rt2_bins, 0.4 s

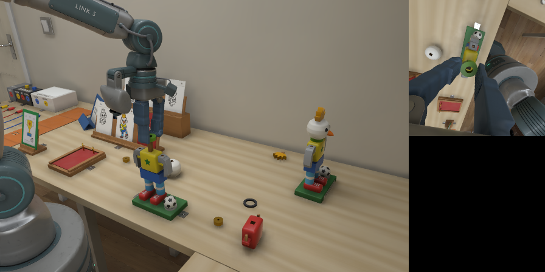R 356 54 972, -9 -6 -99, -78 -61 11, 31. Camera 258 -709 1329, 29 86 -43, 94 -33 -3

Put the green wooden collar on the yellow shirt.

0 128 129 121 128 128 128 194
